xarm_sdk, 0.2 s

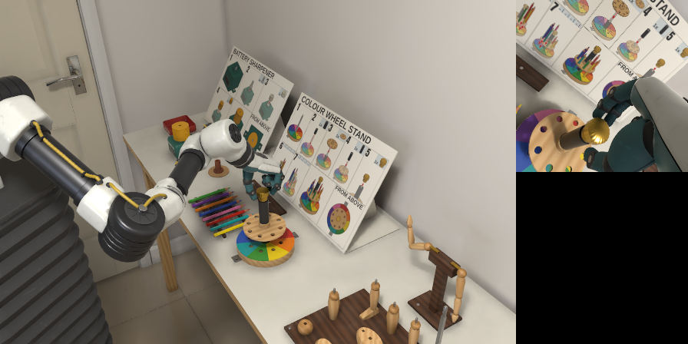R 417 -485 986, -1 -1 -100, 90 -43 -1, 34, tips 15 22 124, 24 72 125, 6 72 125, -10 42 59, -22 40 54. Base. Camera -479 -1055 1746, 70 45 -55, 52 -86 -5
arm.set_servo_cartesian([416.9, -485.1, 986.0, -179.6, 0.7, 64.7])
arm.set_gripper_position(305)
arm.move_thumb(14.9, 22.3, 124.1)
arm.move_index(24.2, 71.8, 125.5)
arm.move_middle(5.7, 71.7, 124.7)
arm.move_ring(-10.0, 41.6, 59.4)
arm.move_little(-21.7, 40.4, 53.9)
base.move(0.0, 0.0, 0.0)

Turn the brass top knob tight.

arm.set_servo_cartesian([418.5, -484.1, 987.7, -179.9, 0.0, 82.7])
arm.set_gripper_position(312)
arm.move_thumb(15.0, 21.9, 124.1)
arm.move_index(24.2, 71.7, 125.5)
arm.move_middle(6.7, 72.5, 125.5)
arm.move_ring(-10.0, 40.8, 63.7)
arm.move_little(-21.7, 40.4, 56.9)
